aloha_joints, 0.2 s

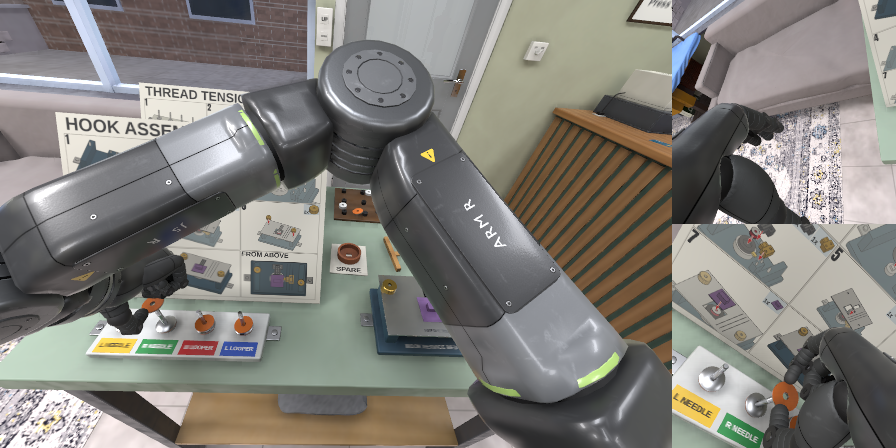R joints 127 -2 -102 100 -95 96 -54, 440 70 73, 0 -1 -100, 89 -46 0, 12, tips 17 28 107, 17 65 108, 6 45 67, -10 42 60, -21 40 54. L joints 132 68 -67 100 92 -109 33, 419 371 312, 0 0 -100, -100 0 0, 96, tips 15 12 123, 21 -106 124, 4 -106 125, -13 -107 122, -28 -104 102. Torso joints 184. Base. Head -29 32. Camera 153 -40 416, 65 -41 -64, -48 -87 8
[2.300, 1.180, -1.169, 1.750, 1.599, -1.904, 0.568, 1.00, 0.015, 0.012, 0.123, 0.021, -0.106, 0.124, 0.004, -0.106, 0.125, -0.013, -0.107, 0.122, -0.028, -0.104, 0.102, 2.209, -0.040, -1.775, 1.737, -1.655, 1.674, -0.948, 0.13, 0.017, 0.028, 0.107, 0.017, 0.065, 0.108, 0.006, 0.045, 0.067, -0.010, 0.042, 0.060, -0.021, 0.040, 0.054, 0.184, 0.000, 0.000, 0.000, -0.505, 0.560]

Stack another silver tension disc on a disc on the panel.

[2.298, 1.182, -1.169, 1.752, 1.600, -1.902, 0.568, 1.00, 0.015, 0.012, 0.123, 0.021, -0.106, 0.124, 0.004, -0.106, 0.125, -0.013, -0.107, 0.122, -0.028, -0.104, 0.102, 2.179, -0.045, -1.767, 1.732, -1.686, 1.683, -0.943, 0.00, 0.017, 0.031, 0.105, 0.018, 0.062, 0.107, 0.006, 0.045, 0.067, -0.010, 0.041, 0.060, -0.021, 0.040, 0.054, 0.185, 0.000, 0.000, 0.000, -0.504, 0.560]
